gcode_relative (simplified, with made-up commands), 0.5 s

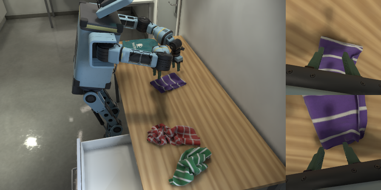R 399 -56 869, 1 -2 -100, 34 -94 2, 50. L 572 8 875, 12 1 -99, 33 -94 3, 50. Base. Camera -24 -1459 1893, 17 75 -64, 98 -22 0

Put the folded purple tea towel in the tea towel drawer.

T1 G91 G1 X-9.8 Y30.4 Z-12.0 A-1.2 B-0.2 C0.0 S49.7
T2 G91 G1 X-10.7 Y30.8 Z-12.4 A-2.9 B3.9 C-0.2 S49.6
